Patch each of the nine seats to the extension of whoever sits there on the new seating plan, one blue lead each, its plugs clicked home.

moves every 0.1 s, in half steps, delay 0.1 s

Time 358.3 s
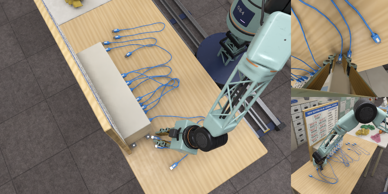C571 R510765293452587513474500403026e584598345

hold
hold
hold
hold
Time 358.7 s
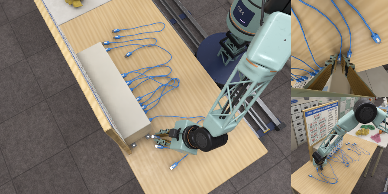C571 R510765293452587513474500403015e584598345

hold
R505476504500498500500
R513448508500496500500
R522414513499492498500
R526402518500488497500
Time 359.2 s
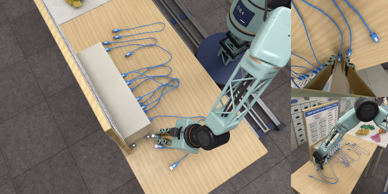C571 R512758294451586511476499403015e587589349

R521402532502486499500
R514416545502486499500
R501436567503486498500
R493446588503484498500
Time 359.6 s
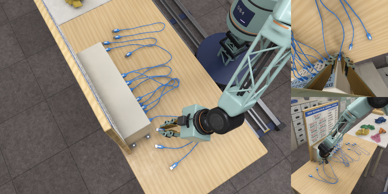C571 R516739301450586505488498401015e591570361

R487454602503480498500
R486456608502478499500
R483454610503478500500
R483454610504478499500
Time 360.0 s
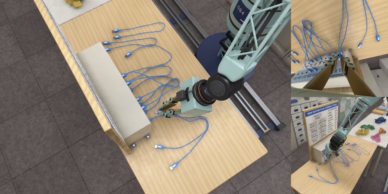C571 R514729322449586497504498400015e588553379

R485456609504478499500
R486458608503478498500
R487460605503478498500
R485466599503480498500
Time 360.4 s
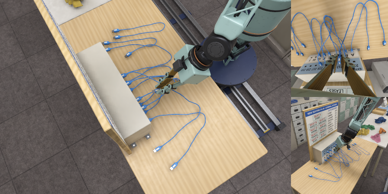C571 R511719344451586488522499402015e586540399

R478492574502484499500
R472522543503486500500
R464554509503488500500
R463570488501486502500
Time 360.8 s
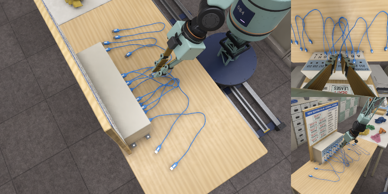C571 R506719358453587483534500406015e579540406

R456584475498484501500
R454594469498482501500
R453594468498482501500
R454590469497484502500
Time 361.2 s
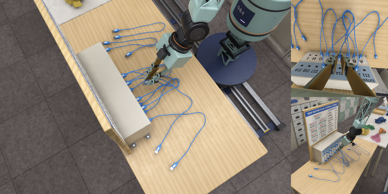C571 R497738353456587479545501411015e563556398

R461574474497488502500
R466562478496492501500
R475544484
R479528486
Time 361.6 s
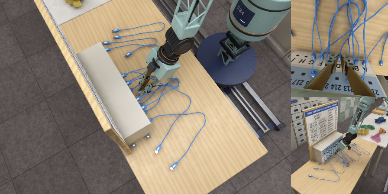C571 R489753348457587475551500414015e553568393

R484516489
R491506494
R495502496
hold
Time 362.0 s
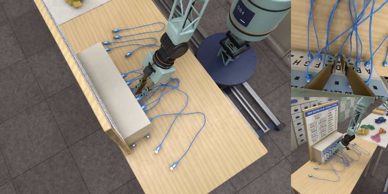C571 R486756347457587474551500414015e551571392

hold
hold
R499500498
R495500496
R491500494
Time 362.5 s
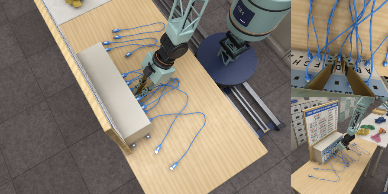C571 R486756346457586474551500414015e551571392

R487500492
R486500491
R482500489
R475500484
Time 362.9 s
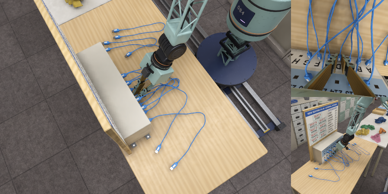C571 R485756345458587475551500414015e551571392

R475502484
hold
R486500491
hold
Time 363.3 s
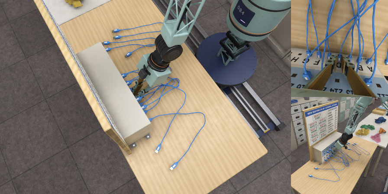C571 R482756344459587475551499414015e550572392

hold
R492500496
R499500498496500505511
R500500500
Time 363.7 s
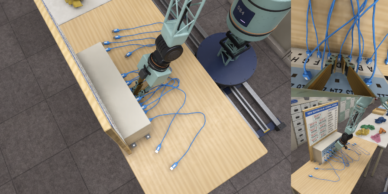C571 R483756344458587474551499414015e550572392

R500500500501500502500
hold
R501496502
R510478507
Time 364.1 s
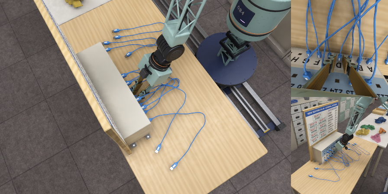C571 R482756344457586474552500414026e550572392

R522454513
R537426522500496500500
R545410526500492500500
R548400531500490500500
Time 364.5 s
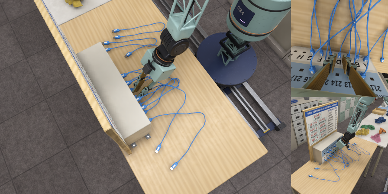C571 R488745347457586473553500415026e558559399

R549402528500488500500
R546416518502488499500
R541436502500490497500
R537468470500490497500
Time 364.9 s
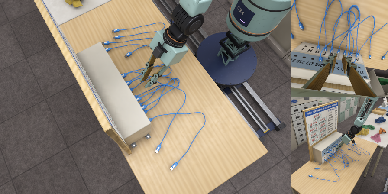C571 R498725352458585469560500420026e570544408

R534492442502490499500
R535514414500486500500
R536524398498484501500
R537528392497484500500
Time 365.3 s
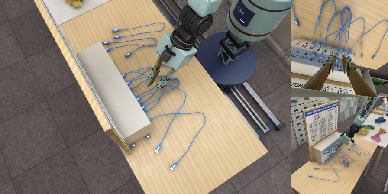C571 R506725339461586466566500425026e574546400

R537528390497484500500
R537526392496482501500
R537528392497482502500
R533530398496484501500
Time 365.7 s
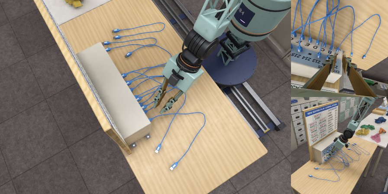C571 R513731316465585461574500433026e577554387

R528532404496484501500
R511546419496486501500
R499562428496488501500
R484576442496488501500
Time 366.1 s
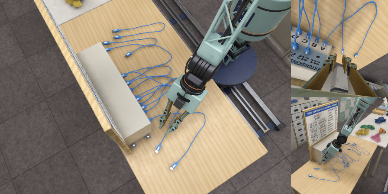C571 R517739297468585458581501441026e576565375

R477578452496488501500
R475568464496492501500
R480556473496494501500
R487538482
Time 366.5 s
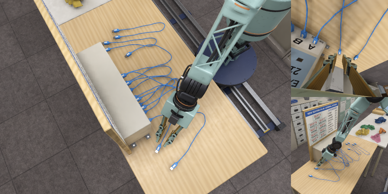C571 R513754287471585455584500446026e569578368

R490526487
R494518492
R495508496
hold
